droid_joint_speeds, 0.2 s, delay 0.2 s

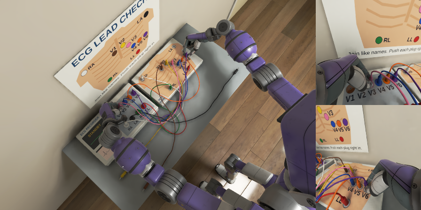R joints 80 27 -7 38 68 -71 -14, 673 -278 63, -7 64 -77, 100 8 -3, 0, tips 14 35 124, 16 56 126, 6 45 63, -10 43 56. L joints 83 13 -13 42 51 -58 5, 736 152 76, 4 -58 -81, -100 -4 -2, 0, tips 14 -35 124, 17 -56 126, 6 -45 63, -10 -44 56. Torso joints 420. Base. Camera 401 243 1054, 20 -21 -96, -75 -66 -1

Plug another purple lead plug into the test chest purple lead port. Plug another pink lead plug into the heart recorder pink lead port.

[0.01, 0.00, 0.00, -0.01, 0.00, 0.00, -0.01, 1.00, 0.011, 0.045, -0.030, 0.014, -0.041, -0.030, 0.000, 0.000, 0.000, 0.000, 0.000, 0.000, 0.01, -0.01, 0.00, -0.04, 0.01, 0.02, -0.03, 1.00, 0.008, -0.046, -0.021, 0.010, 0.041, -0.027, 0.000, 0.000, 0.000, 0.000, 0.000, 0.000, 0.000, 0.000, 0.000, 0.00]
